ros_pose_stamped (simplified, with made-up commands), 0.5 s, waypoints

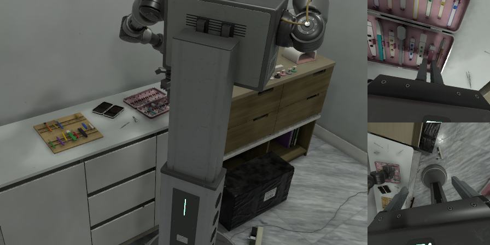R 456 15 1273, 0 0 -100, 0 -100 0, 110. L 453 360 806, 0 0 -100, 93 -37 0, 10. Base. Camera -1187 -377 1828, 78 31 -54, 41 -91 6
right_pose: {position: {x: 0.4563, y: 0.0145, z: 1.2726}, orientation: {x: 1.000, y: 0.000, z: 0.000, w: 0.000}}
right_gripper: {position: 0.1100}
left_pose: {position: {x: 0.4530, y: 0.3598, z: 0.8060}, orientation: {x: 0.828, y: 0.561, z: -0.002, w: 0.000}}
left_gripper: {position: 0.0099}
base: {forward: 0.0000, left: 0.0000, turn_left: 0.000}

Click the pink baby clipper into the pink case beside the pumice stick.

right_pose: {position: {x: 0.4564, y: 0.0141, z: 1.2725}, orientation: {x: 1.000, y: 0.000, z: -0.001, w: 0.000}}
left_pose: {position: {x: 0.4530, y: 0.3598, z: 0.7920}, orientation: {x: 0.824, y: 0.567, z: -0.002, w: 0.001}}
left_gripper: {position: 0.0000}
base: {forward: 0.0000, left: 0.0000, turn_left: -0.001}
